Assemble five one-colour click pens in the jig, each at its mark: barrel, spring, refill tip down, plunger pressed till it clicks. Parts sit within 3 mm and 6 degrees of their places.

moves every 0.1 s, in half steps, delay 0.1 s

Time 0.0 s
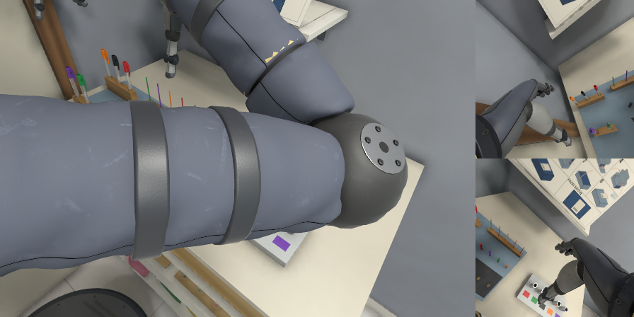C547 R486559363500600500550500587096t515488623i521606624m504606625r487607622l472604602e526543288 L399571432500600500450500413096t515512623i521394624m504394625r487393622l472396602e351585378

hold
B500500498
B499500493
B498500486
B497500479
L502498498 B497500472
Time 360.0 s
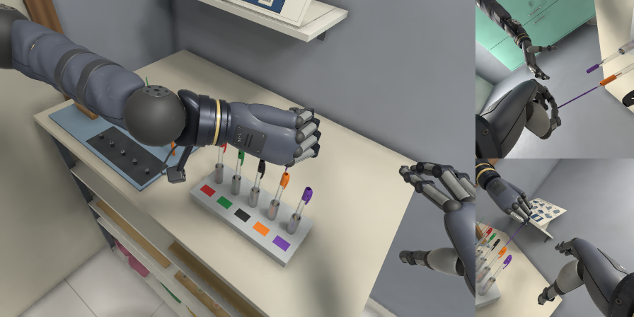C547 R565579301494568573494427568096t515488623i521606624m504606625r487607622l472604602e558542175 L532570332570516569430497572000t517462606i519448608m506457569r490459562l479460556e413556357

L498558502
L496568501
L496570501
L498564500
L498548500e491530483
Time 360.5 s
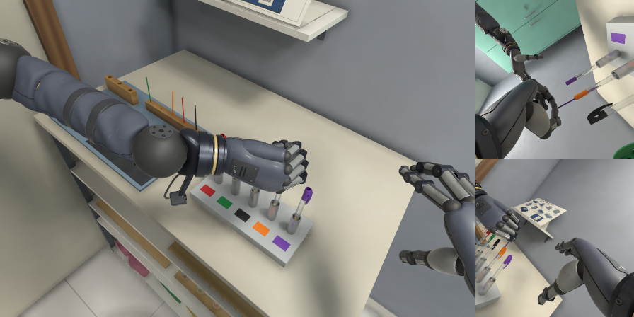C547 R565579301494568573494427568096t515488623i521606624m504606625r487607622l472604602e558542175 L531586332570516569430497572000t517462606i519448608m506457569r490459562l479460556e411566353

L498532500e495516491
L498516500
hold
hold
hold
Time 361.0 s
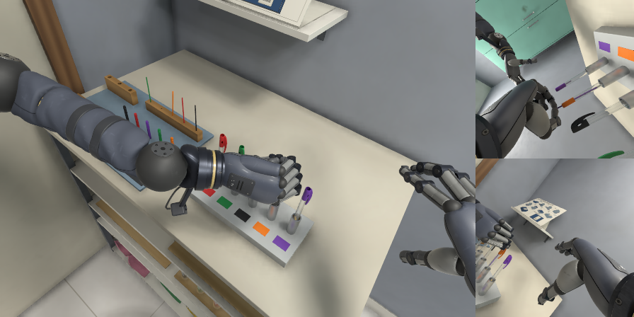C547 R565579301494568573494427568096t515488623i521606624m504606625r487607622l472604602e558542175 L531592332570516569430497572000t517462606i519448608m506457569r490459562l479460556e409571350

L500504502
L500508502498500498500
L500508500
L500508500
L500506500
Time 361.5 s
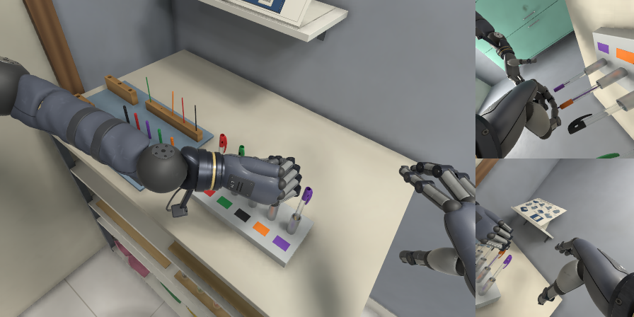C547 R565579301494568573494427568096t515488623i521606624m504606625r487607622l472604602e558542175 L531593333570516569430498572000t517462606i519448608m506457569r490459562l479460556e409572350

L498506500
hold
hold
hold
L500500500500500498500
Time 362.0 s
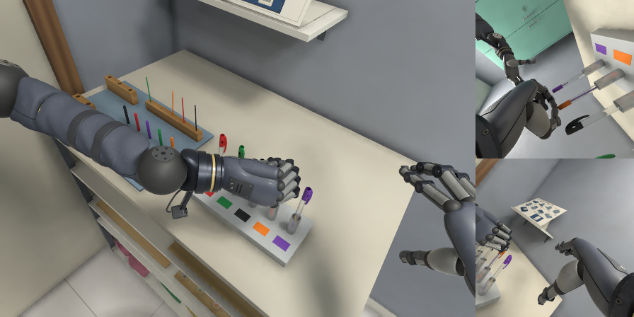C547 R565579301494568573494427568096t515488623i521606624m504606625r487607622l472604602e558542175 L531594333570516569430498572000t517462606i519448608m506457569r490459562l479460556e408573349

L500500500497500496500
L500500500495500495500
L500498500
L500500498495500497500
hold
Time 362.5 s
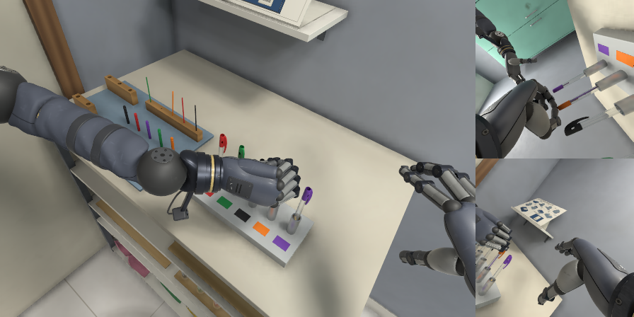C547 R565579301494568573494427568096t515488623i521606624m504606625r487607622l472604602e558542175 L531594333571516569430503572000t517462606i519448608m506457569r490459562l479460556e407575347

L500500500498500498500
hold
hold
L500498500
L500496500
L500494500
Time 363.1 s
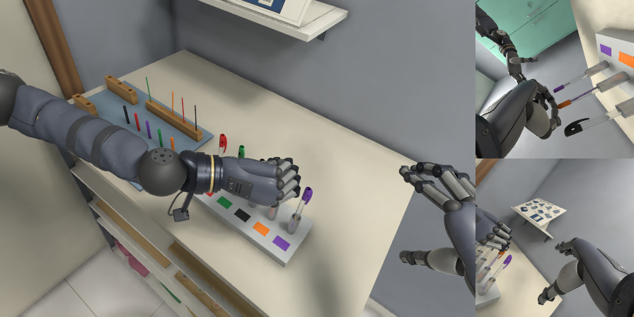C547 R565579301494568573494427568096t515488623i521606624m504606625r487607622l472604602e558542175 L531594333571516568430504572000t517462606i519448608m506457569r490459562l479460556e407576347

L500494500
L500492500502500500500
L500488500
L498484500502500502500
L498484500502500502500
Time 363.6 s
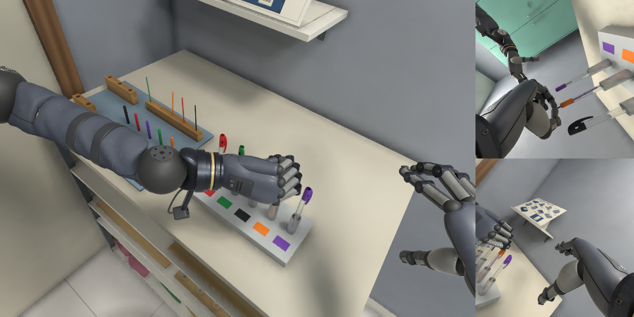C547 R565579301494568573494427568096t515488623i521606624m504606625r487607622l472604602e558542175 L531592333571515569430503572000t517462606i519448608m506457569r490459562l479460556e407575348

L500492500
hold
hold
L500508498
L500514498
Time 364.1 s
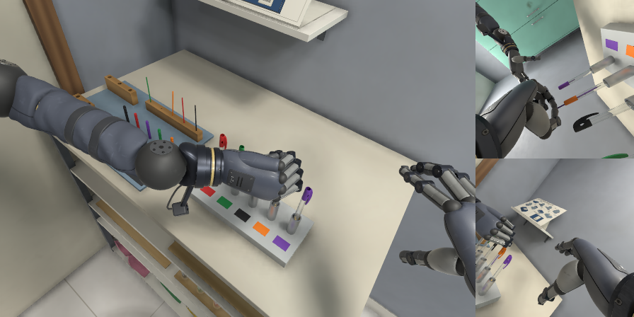C547 R565579301494568573494427568096t515488623i521606624m504606625r487607622l472604602e558542175 L531590333571515569430502572000t517462606i519448608m506457569r490459562l479460556e408573349

L498514500
L498512500
L500512500
L500508500
L500504500
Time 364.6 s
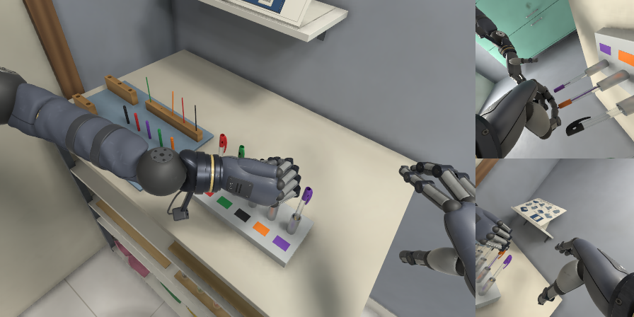C547 R565579301494568573494427568096t515488623i521606624m504606625r487607622l472604602e558542175 L531594332571515569430502572000t517462606i519448608m506457569r490459562l479460556e407575347

L500502500500500498500
L500500500502500498500
L498500500506500497500
L498500500506500501500
L500502500505500505500
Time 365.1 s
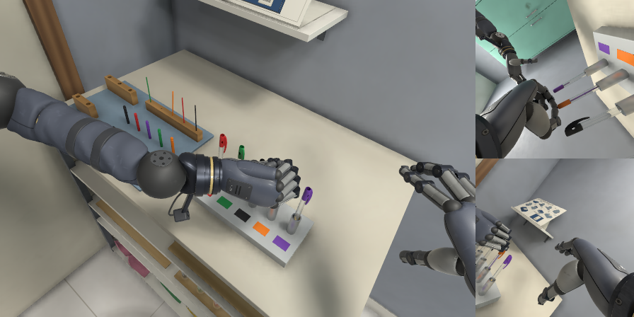C547 R565579301494568573494427568096t515488623i521606624m504606625r487607622l472604602e558542175 L531594332571513569430501572000t517462606i519448608m506457569r490459562l479460556e407577346

L500500500501500506500
L500500500499500506500
L500498500495500505500
L500498500492500503500
L500498500494500499500
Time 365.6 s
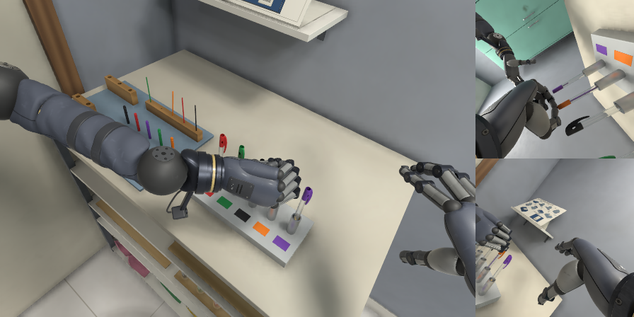C547 R565579301494568573494427568096t515488623i521606624m504606625r487607622l472604602e558542175 L531594332571517569430499572000t517462606i519448608m506457569r490459562l479460556e408574348

L500498500495500495500
L498500500499500492500e493512493
L498502500501500494500e495512493
L500502500505500495500e497510492
L500500500508500497500e499506494
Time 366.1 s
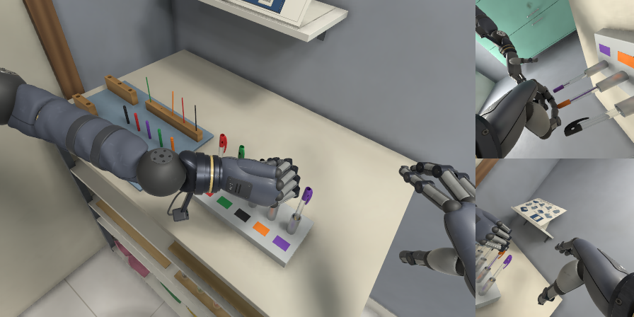C547 R565579301494568573494427568096t515488623i521606624m504606625r487607622l472604602e558542175 L531594333571515569430503572000t517462606i519448608m506457569r490459562l479460556e407575347

L500500500506500501500e502496502
L500500500505500505500e507490507
L500500500501500508500
L500500500497500508500
L500498500495500505500
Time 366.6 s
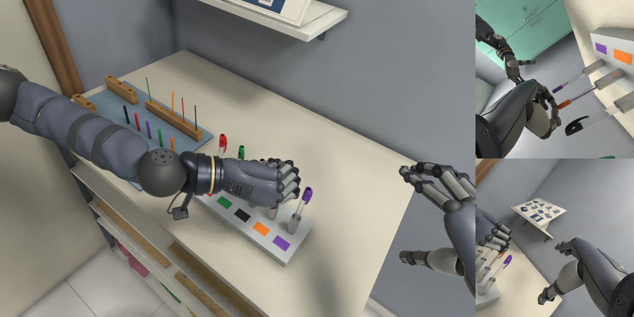C547 R565579301494568573494427568096t515488623i521606624m504606625r487607622l472604602e558542175 L531594333571514569430498572000t517462606i519448608m506457569r490459562l479460556e408574348

L500498500494500501500
L498500500493500497500
L498500500495500495500
L500500500499500494500
L500500500501500494500
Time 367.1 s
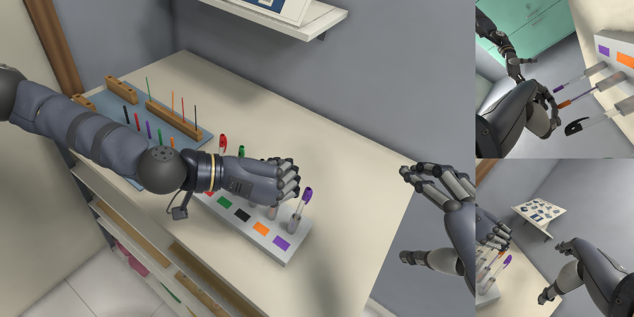C547 R565579301494568573494427568096t515488623i521606624m504606625r487607622l472604602e558542175 L531594333571517568430502572000t517462606i519448608m506457569r490459562l479460556e407574348

L500500498504500499500
L500500500507500505500
L500496500505500505500
L500496500
L500494500
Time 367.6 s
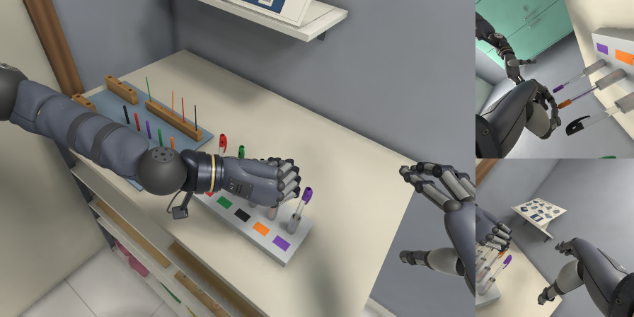C547 R565579301494568573494427568096t515488623i521606624m504606625r487607622l472604602e558542175 L531594333571515569430499572000t517462606i519448608m506457569r490459562l479460556e408574348

L500488500
L498482500
L498480500
L500488500
hold
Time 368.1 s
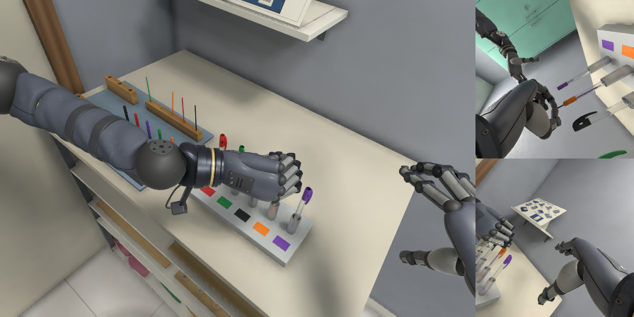C547 R565579301494568573494427568096t515488623i521606624m504606625r487607622l472604602e558542175 L531590333571515569430499572000t517462606i519448608m506457569r490459562l479460556e408571350

hold
L500484500
L500466500
L502440500
L502420500e517444530
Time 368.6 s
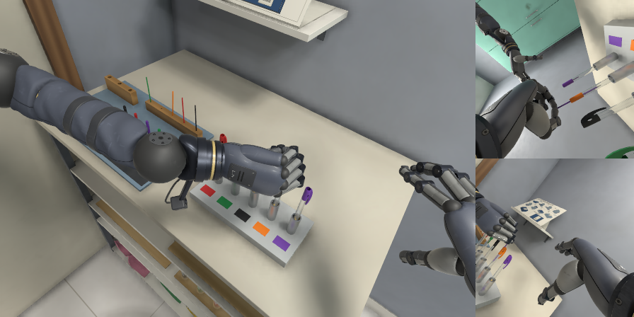C547 R565579301494568573494427568096t515488623i521606624m504606625r487607622l472604602e558542175 L531585333571515569430499572000t517462606i519448608m506457569r490459562l479460556e409569351

L500404500e517430534
L493404505e509426533
L467438525498500502500
L446480542499500504500
L449504538
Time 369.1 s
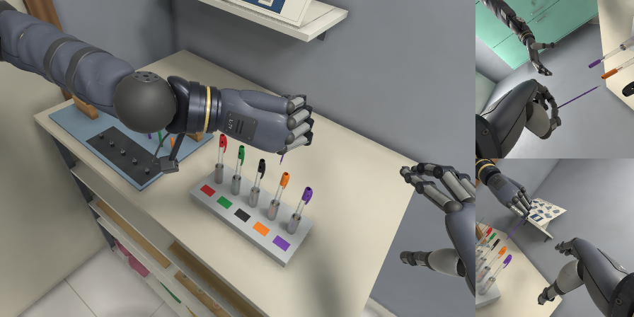C547 R565579301494568573494427568096t515488623i521606624m504606625r487607622l472604602e558542175 L526566337571517569431498572000t517462606i519448608m506457569r490459562l479460556e405552360

L467510523
L487508510
hold
L502502500500498502500
hold
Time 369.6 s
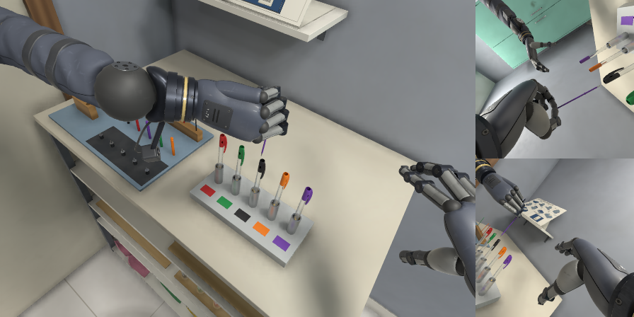C547 R565579301494568573494427568096t515488623i521606624m504606625r487607622l472604602e558542175 L521567340571517569430498572000t517462606i519448608m506457569r490459562l479460556e400552361

hold
hold
hold
R500500500 L504506497502500498500
L505516495501500496500
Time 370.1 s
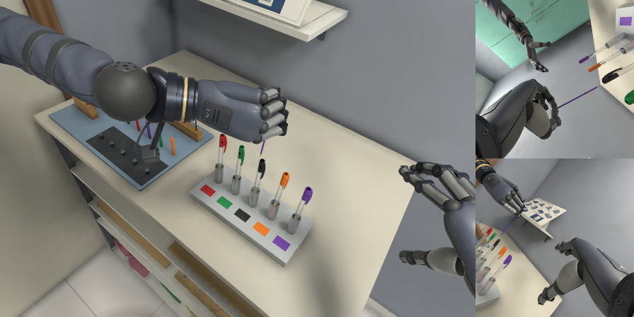C547 R565579301494568573494427568096t515488623i521606624m504606625r487607622l472604602e558542175 L521567340570517569430498571000t517462606i519448608m506457569r490459562l479460556e400552361

L502530498
L498542500
L498556500
L498568500
L498570498
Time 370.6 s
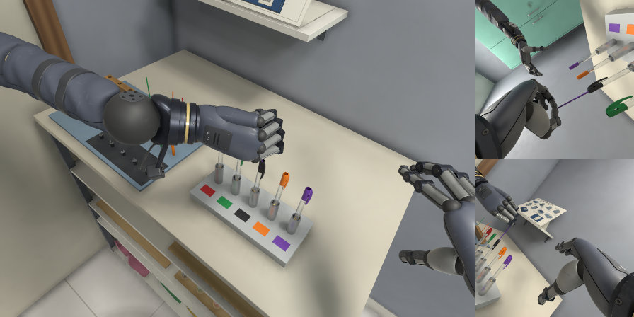C547 R565578301494568573494427568096t515488623i521606624m504606625r487607622l472604602e558542175 L521580340570516569430498571000t517462606i519448608m506457569r490459562l479460556e398563356

L498564500e490542475
L498550500e493530481
L498534500e494520487
L498516500e497512492
L500504500e498504498
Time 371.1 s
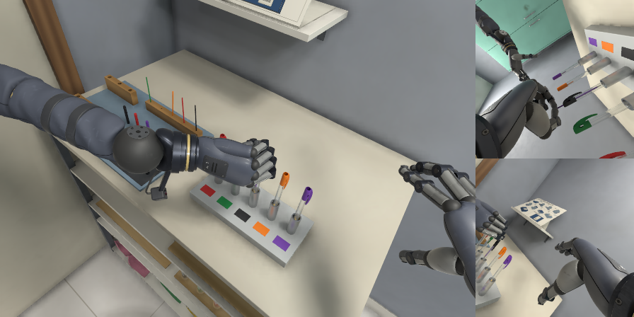C547 R565579301494568573494427568096t515488623i521606624m504606625r487607622l472604602e558542175 L521592340570516569430498571000t517462606i519448608m506457569r490459562l479460556e397570351

hold
hold
L500502502502500500500
L498504502
L498506500
L498510500
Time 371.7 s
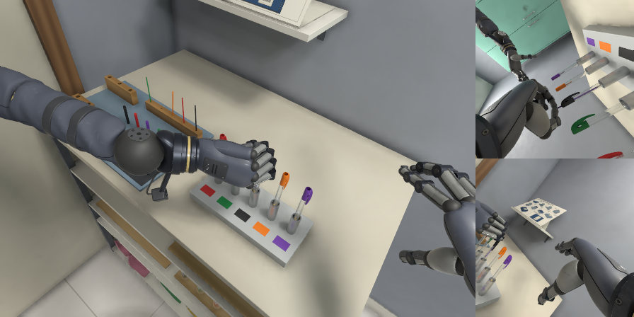C547 R565579301494568573494427568096t515488623i521606624m504606625r487607622l472604602e558542175 L521592340570515569430498571000t517462606i519448608m506457569r490459562l479460556e396571351

L500510500
L500508500
L500506500
hold
L500500500498500500500
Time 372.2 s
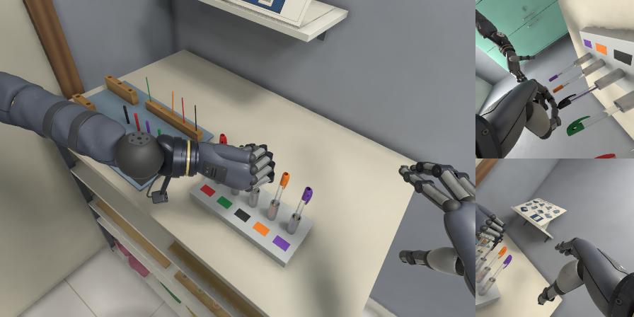C547 R565579301494568573494427568096t515488623i521606624m504606625r487607622l472604602e558542175 L521594340570515569430498571000t517462606i519448608m506457569r490459562l479460556e396572350

L500498500496500499500
L500498500493500497500
L498500500495500497500
L500500500499500494500
L500502500501500494500
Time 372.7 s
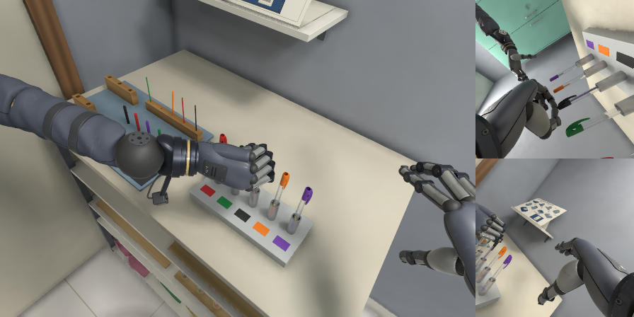C547 R565579301494568573494427568096t515488623i521606624m504606625r487607622l472604602e558542175 L521594340571516569430502571000t517462606i519448608m506457569r490459562l479460556e395573349

L500500498505500495500
L500500500508500497500
L500500500506500501500
L500500500505500505500
L500498500501500506500
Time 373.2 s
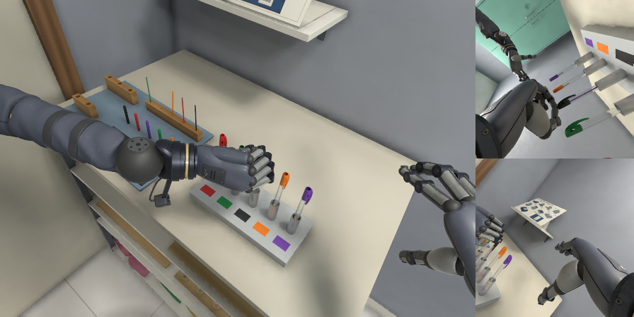C547 R565579301494568573494427568096t515488623i521606624m504606625r487607622l472604602e558542175 L521594340571512569430501572000t517462606i519448608m506457569r490459562l479460556e395576347

L500500500499500506500
L500500500497500505500
L498500500492500503500
L498498500494500499500
L500498500495500495500
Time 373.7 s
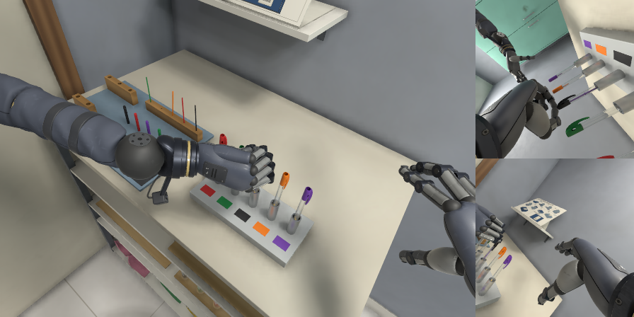C547 R565579301494568573494427568096t515488623i521606624m504606625r487607622l472604602e558542175 L521594340570516569430499572000t517462606i519448608m506457569r490459562l479460556e396573350

L500500500497500492500
L500500500501500494500
L500500500505500495500
L500502500508500497500
L500500500506500501500
